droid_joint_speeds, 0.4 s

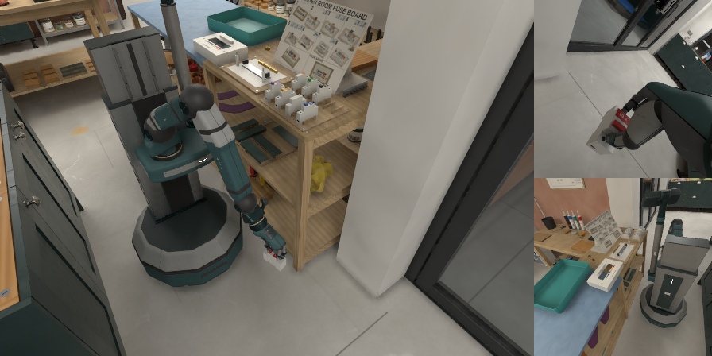R joints -15 46 113 -16 0, 585 153 504, 0 0 -100, 97 25 0, 27, tips 15 16 124, 15 70 125, 7 45 64. Torso joints 340. Base. Camera 1119 -213 1486, -61 39 -68, 56 82 -3

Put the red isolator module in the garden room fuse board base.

[0.00, 0.00, 0.00, 0.00, 0.00, 0.88, 0.000, 0.000, 0.000, 0.000, 0.000, 0.000, 0.000, 0.000, 0.000, 0.094, 0.000, 0.000, 0.000]
